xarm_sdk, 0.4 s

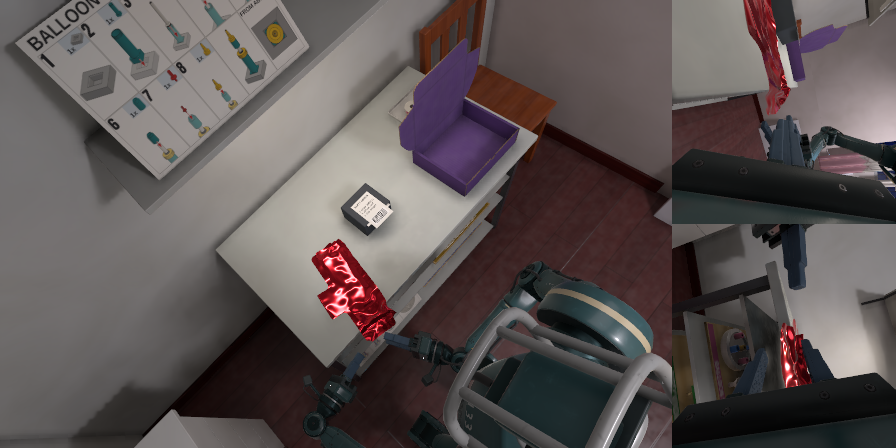R 386 16 -13, 91 42 -3, 4 -1 100, 48. L 409 116 27, 17 -98 -14, -45 -20 87, 0. Base. Camera 162 118 1247, 43 -19 -88, -71 -67 -20
right.set_servo_cartesian([385.8, 15.9, -12.9, 91.8, -1.8, 114.5])
right.set_gripper_position(367)
left.set_servo_cartesian([408.9, 116.2, 26.5, 98.9, -28.1, 5.5])
left.set_gripper_position(0)
base.move(0.0, 0.0, 0.0)

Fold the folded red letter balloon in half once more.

right.set_servo_cartesian([382.5, 12.6, -14.1, 90.1, -0.4, 114.7])
left.set_servo_cartesian([409.0, 116.0, 26.4, 98.9, -28.1, 5.5])
base.move(0.1, 0.0, 0.0)
